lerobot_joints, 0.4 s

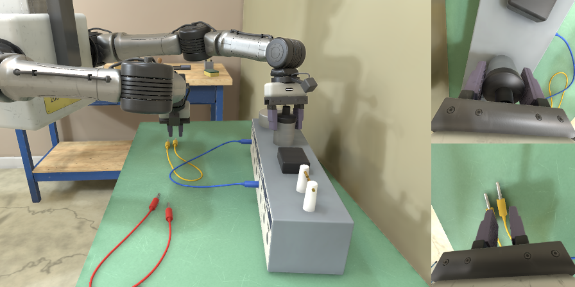R joints 89 2 -102 106 86 -59 -1, 350 154 878, -9 33 -94, 97 26 0, 22. L joints 97 0 -100 42 109 -76 -32, 695 -25 987, 8 -24 -97, -95 -32 0, 52. Torso joints 260. Base. Camera 660 -810 1253, -16 91 -39, 98 18 1
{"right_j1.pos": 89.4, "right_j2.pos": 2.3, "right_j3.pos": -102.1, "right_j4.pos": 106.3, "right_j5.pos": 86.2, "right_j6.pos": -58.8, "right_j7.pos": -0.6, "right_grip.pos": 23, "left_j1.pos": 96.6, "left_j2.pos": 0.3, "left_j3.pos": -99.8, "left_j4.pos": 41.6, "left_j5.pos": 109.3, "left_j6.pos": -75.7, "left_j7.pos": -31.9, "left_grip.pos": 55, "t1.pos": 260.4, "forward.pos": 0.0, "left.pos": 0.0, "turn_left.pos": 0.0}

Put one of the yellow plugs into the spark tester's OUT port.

{"right_j1.pos": 86.7, "right_j2.pos": 2.0, "right_j3.pos": -104.3, "right_j4.pos": 105.3, "right_j5.pos": 83.1, "right_j6.pos": -57.3, "right_j7.pos": -0.5, "right_grip.pos": 23, "left_j1.pos": 96.6, "left_j2.pos": 0.2, "left_j3.pos": -99.7, "left_j4.pos": 41.3, "left_j5.pos": 109.5, "left_j6.pos": -76.0, "left_j7.pos": -32.1, "left_grip.pos": 45, "t1.pos": 260.5, "forward.pos": 0.1, "left.pos": 0.0, "turn_left.pos": 0.0}
